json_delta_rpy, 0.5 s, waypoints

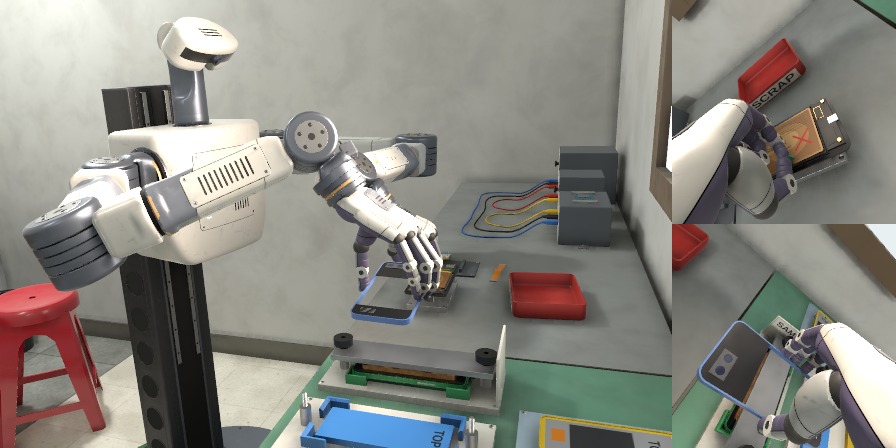R 631 -186 951, 0 0 -100, 96 26 0, 71, tips 15 5 124, 21 91 125, 4 91 126, -12 86 122, -27 87 109. L 536 69 864, 8 4 -100, -93 -37 -9, 0, tips 17 -39 106, 19 -51 107, 7 -43 66, -9 -40 58, -21 -40 53. Base. Camera 1006 -835 1235, -57 79 -25, 82 57 -5

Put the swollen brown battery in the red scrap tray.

{"right": {"position": {"x": -0.3, "y": 0.0, "z": 0.3}, "grip": 0.59, "thumb": {"thumb_x": 3.8, "thumb_y": 53.0, "thumb_z": -15.0}, "index": {"index_x": -0.6, "index_y": -33.8, "index_z": -3.5}, "middle": {"middle_x": -0.2, "middle_y": -17.3, "middle_z": -2.4}, "ring": {"ring_x": -0.3, "ring_y": -6.1, "ring_z": -0.3}, "little": {"little_x": -0.1, "little_y": 0.0, "little_z": 0.0}}, "left": {"position": {"x": 63.9, "y": 30.3, "z": 35.6}, "rotation": {"roll": 0.0, "pitch": -1.3, "yaw": -23.6}, "thumb": {"thumb_x": 1.1, "thumb_y": -7.3, "thumb_z": -3.6}, "index": {"index_x": 2.1, "index_y": 7.8, "index_z": -4.6}, "middle": {"middle_x": 0.0, "middle_y": -1.0, "middle_z": -2.6}, "ring": {"ring_x": -0.8, "ring_y": -2.0, "ring_z": -1.8}, "little": {"little_x": 0.1, "little_y": -0.7, "little_z": -1.7}}}
